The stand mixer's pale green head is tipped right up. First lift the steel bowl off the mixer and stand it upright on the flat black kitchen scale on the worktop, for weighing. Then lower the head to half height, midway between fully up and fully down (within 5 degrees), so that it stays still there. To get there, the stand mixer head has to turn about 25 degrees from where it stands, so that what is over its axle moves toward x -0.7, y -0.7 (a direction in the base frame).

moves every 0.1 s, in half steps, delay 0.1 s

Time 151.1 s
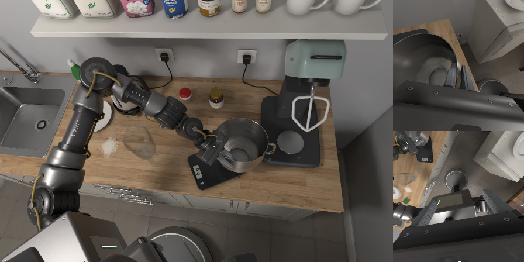C563 R483595239500600500560500420110e490572174 L504712320563569465441513420013e408638368

L427512479e451512514
L446512484
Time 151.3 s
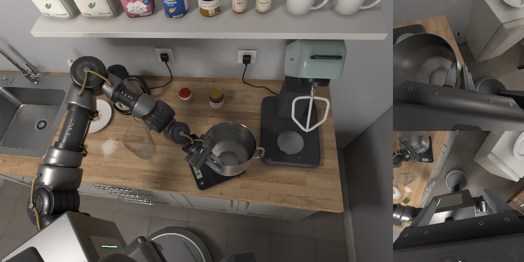C563 R482595239500600500560500420110e490572174 L495713317563569465441513420013e401638370

L462512488
L479508494
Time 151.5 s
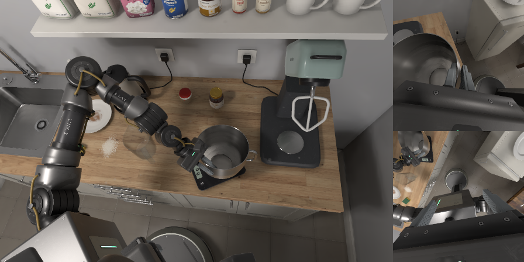C563 R482595239500600500560500420110e490571174 L487715315563569464441513420013e396641372

hold
hold
